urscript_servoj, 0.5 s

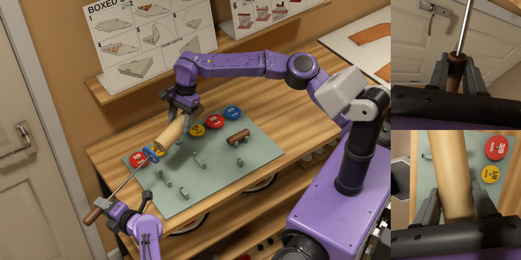R joints 109 18 73 58 97 95 -80, 629 -64 218, 1 31 -95, 100 -5 0, 51. L joints 104 70 61 114 -6 43 0, 644 294 174, 95 -8 -31, -31 -10 -94, 27. Torso joints 754. Base. Camera -110 776 1365, 43 -54 -73, -81 -59 -4
servoj([1.8992, 0.3132, 1.2714, 1.0048, 1.6848, 1.6555, -1.3994]) # right
rq_move(116) # right
servoj([1.8167, 1.2178, 1.0577, 1.9970, -0.1015, 0.7563, 0.0079]) # left
rq_move(182) # left
set_torso([0.754])
set_base([0.000, 0.000, 0.0000])

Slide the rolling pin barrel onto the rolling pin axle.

servoj([1.9057, 0.3089, 1.2748, 1.0074, 1.6855, 1.6589, -1.3932]) # right
rq_move(143) # right
servoj([1.8168, 1.2204, 1.0584, 1.9997, -0.1036, 0.7566, 0.0091]) # left
rq_move(209) # left
set_base([0.000, 0.000, -0.0001])
